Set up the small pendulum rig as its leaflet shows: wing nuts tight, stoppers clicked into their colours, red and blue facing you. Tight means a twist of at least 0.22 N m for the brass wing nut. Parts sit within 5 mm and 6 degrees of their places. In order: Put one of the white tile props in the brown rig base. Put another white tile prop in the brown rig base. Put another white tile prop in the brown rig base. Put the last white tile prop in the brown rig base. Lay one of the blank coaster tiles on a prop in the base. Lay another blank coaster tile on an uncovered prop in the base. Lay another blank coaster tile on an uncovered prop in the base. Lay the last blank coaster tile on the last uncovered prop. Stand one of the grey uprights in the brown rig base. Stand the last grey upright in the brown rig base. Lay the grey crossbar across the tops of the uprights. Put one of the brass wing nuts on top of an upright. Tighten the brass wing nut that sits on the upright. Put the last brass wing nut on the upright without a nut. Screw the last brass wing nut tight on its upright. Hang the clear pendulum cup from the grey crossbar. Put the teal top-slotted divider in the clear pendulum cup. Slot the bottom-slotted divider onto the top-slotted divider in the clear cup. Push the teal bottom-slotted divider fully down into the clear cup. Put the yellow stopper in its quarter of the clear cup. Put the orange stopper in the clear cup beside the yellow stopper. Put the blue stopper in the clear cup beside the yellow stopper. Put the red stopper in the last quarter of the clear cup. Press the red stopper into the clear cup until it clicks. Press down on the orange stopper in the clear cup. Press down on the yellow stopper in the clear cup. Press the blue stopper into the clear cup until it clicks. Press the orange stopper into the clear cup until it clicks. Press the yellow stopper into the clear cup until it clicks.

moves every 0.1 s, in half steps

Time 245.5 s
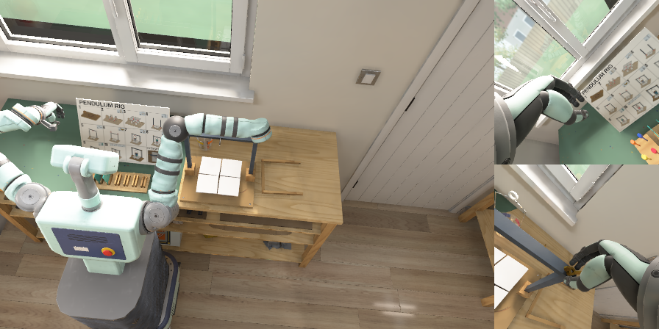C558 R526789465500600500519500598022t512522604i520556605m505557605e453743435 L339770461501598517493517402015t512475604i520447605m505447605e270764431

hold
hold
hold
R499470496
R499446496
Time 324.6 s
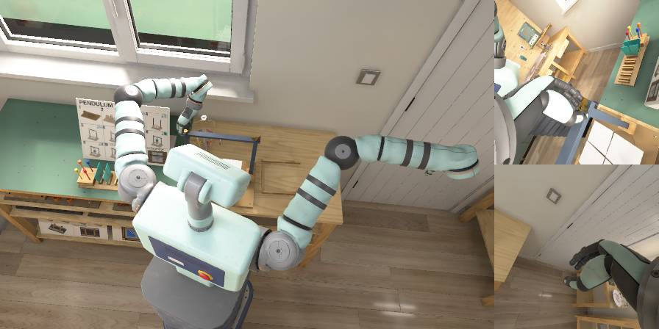C558 R652721392500600501550499586022t512522604i520556605m505557605e573691381 L454789470500600499554501584017t512475604i520446605m505446605e415722448

Lt501493498i500503499m500502499
L498498498t501500500i500501500m500500501
Lt500498500i500501500m500501500
Lt502485495i499507498m499507497
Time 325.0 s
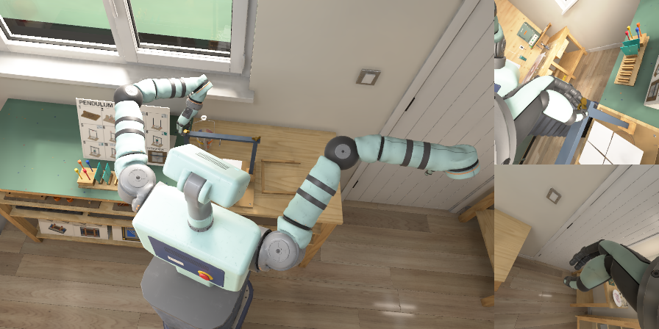C558 R652721392500600501550499586022t512522604i520556605m505557605e573691381 L454789471500600499554501584011t513472604i520449605m505448605e415722448

Lt503475489i498512495m499512494
L500498498500516500500t502481492i498509497m500509496
L499496496502560500500t502481492i498509497m500510496
L497496496502596500500
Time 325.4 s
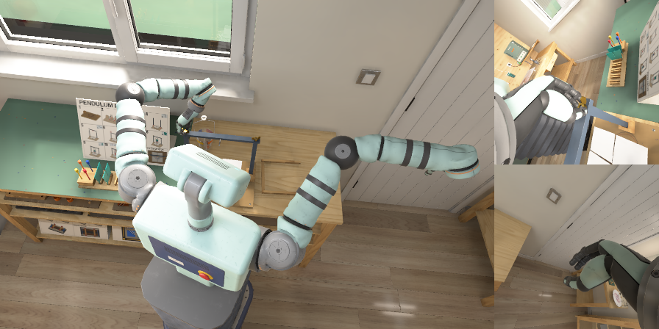C558 R652721392500600500551500586022t512522604i520556605m505557605e573691381 L454789471500600500577500564007t514469603i519450605m505450604e417720448

L497496496500608500500t501480491i499511496
L498496498500608500500i499510496
L498496498500608500500t500481491m500508496
L496498499500608500500t500484493i498508497m500506497
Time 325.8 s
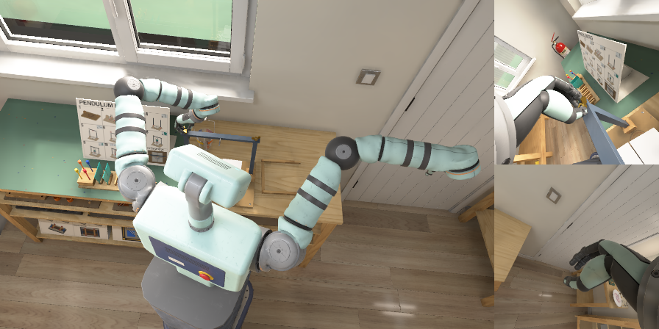C558 R653721392500600501550500586022t512522604i520556605m505557605e573691381 L454789470500600500599500486006t514469603i520450605m506450604e417711446

L496498499500608500500t499487494i498507497
L496498499500608498500t499487496i499506498m499505498
L498496498500608498500
L498496498500608498500t499485495i499507498
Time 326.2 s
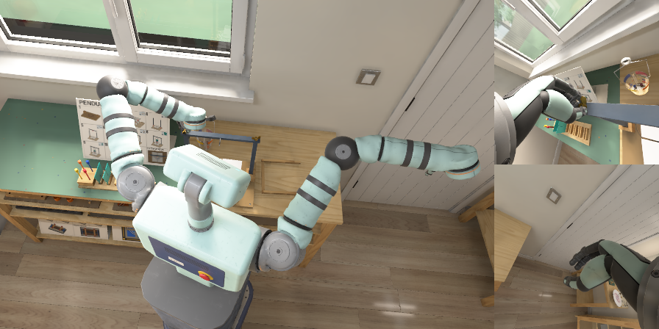C558 R652721392500600501550500586022t512522604i520556605m505557605e573691381 L454789470499600499556500417007t514469604i520450605m505451604e407706441

L496498499500606498500i499509497m500507497
L496498499500608498500t498488495i499508497m500506498
L496498501500608498500t498490497i499507498m500505499
L496498501500608498500t498491497i499506499m500504499
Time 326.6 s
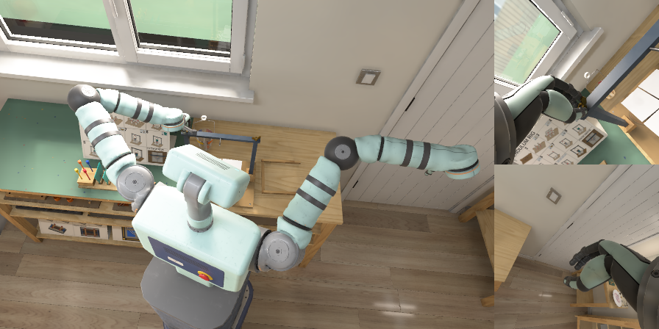C558 R652721392500600501550499586022t512522604i520556605m505557605e573691381 L454789470498600499476499403007t513470604i520450605m505451605e388708431

L496498499498608498500t498492498i499505499m500503499
L498498500499590496500t498494498i499504499m500502499
L499498504501548496500t498496499i499503499m501500500
L498498502t498497499i500502499
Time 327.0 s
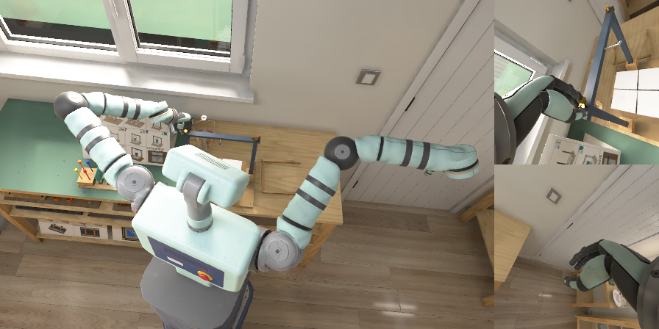C558 R652721392500600501550499586022t512522604i520556605m505557605e573691381 L454789470499600500430500428008t513471604i520450605m505451605e380709425

Lt498498499m500499500
Li500502499m500499500
Lt499498500i500501500
Lt500499500i499500500m500501500
Lt501500500i500499500m501500500
Lt500501500i500498500m500499500
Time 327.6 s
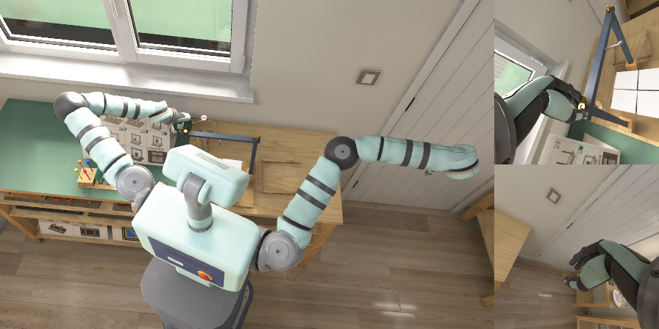C558 R652721392500600501550499586022t512522604i520556605m505557605e573691381 L454789470500600500431500428011t513473605i520449605m506450605e380709425

Lt500502500i500498500m500497500
Lt500503500i500497500m500497500
L500496498m500497500
Lt500502500m500498500
